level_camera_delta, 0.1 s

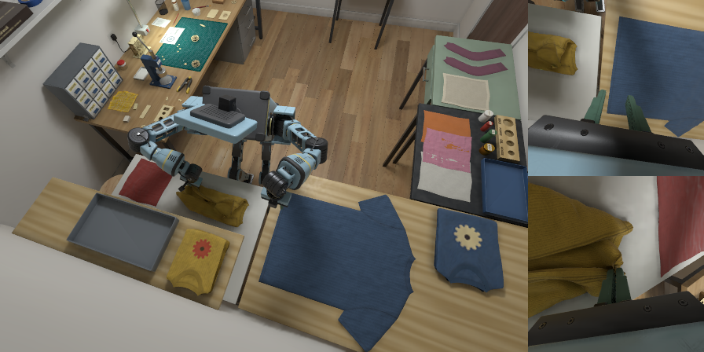R -525 1341 645, -41 90 14, -85 -44 30, 3. L -20 1053 397, 0 100 0, 92 0 -38, 36. Base. Camera 1382, -6 89 45, 100 7 0

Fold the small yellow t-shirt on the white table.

R501502503500500498502 L500500500
